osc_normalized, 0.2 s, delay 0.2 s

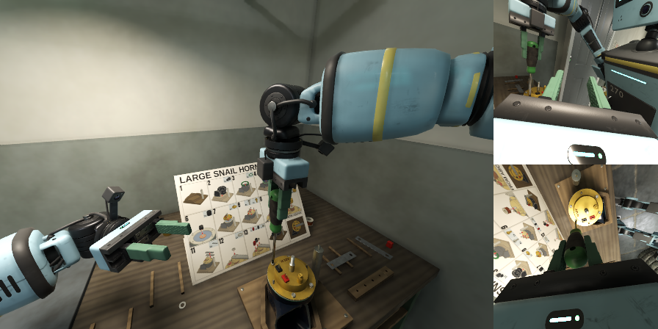R 541 -66 252, 1 1 -100, -95 -31 -1, 32. L 454 124 247, -30 -93 20, -95 30 0, 46. Base. Camera 218 0 470, 94 0 -34, 0 -100 0

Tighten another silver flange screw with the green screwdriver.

[0.004, -0.001, 0.015, -0.001, -0.002, 0.397, 1.00, 0.000, 0.000, 0.000, 0.000, 0.000, 0.000, 0.16, 0.000, 0.000, 0.000]
